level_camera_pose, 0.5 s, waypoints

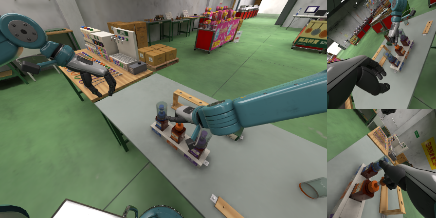R 85 375 285, 10 98 18, -53 -10 84, 0, tips 64 96 79, 23 49 70, 5 49 72. L -226 249 342, 0 100 0, -92 0 -39, 22, tips 15 -28 124, 24 -65 125, 6 -65 126. Base. Head 12 45. Camera 1342, 0 70 71, 100 0 0
R521594321510598518447490584000t500500500i500500500m500500500 L444562335500600500408500461022t500500500i500500500m500500500 B500500500 E500500

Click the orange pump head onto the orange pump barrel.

R522588321511598516447492585000t501500500i500500501m500500502 L444562336500600500408500462022 B500501500
